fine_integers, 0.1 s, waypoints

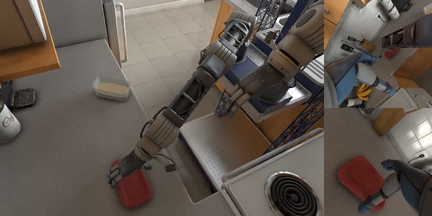R 877 243 54, 0 0 -100, 100 1 0, 81, tips 13 -25 95, 18 103 95, 3 103 96, -11 104 93. L 574 280 332, 0 0 -100, -100 0 0, 81, tips 13 10 103, 18 -89 104, 3 -89 105, -11 -90 102. Camera 940 504 743, -32 -54 -78, -90 44 6
87687,24289,5367,22118,22286,-3,8060,1252,-2486,9457,1774,10330,9538,320,10334,9649,-1060,10432,9325,57408,27970,33196,22196,-22206,-18,8060,1259,1026,10332,1776,-8897,10428,337,-8946,10526,-1057,-9013,10209

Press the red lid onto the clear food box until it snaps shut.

87909,24136,2955,22229,22211,-22,8060,1265,-2499,9450,1767,10347,9528,321,10352,9643,-1066,10429,9331,57442,27879,33187,22208,-22211,-7,8060,1259,1026,10332,1776,-8897,10428,337,-8946,10527,-1057,-9013,10208
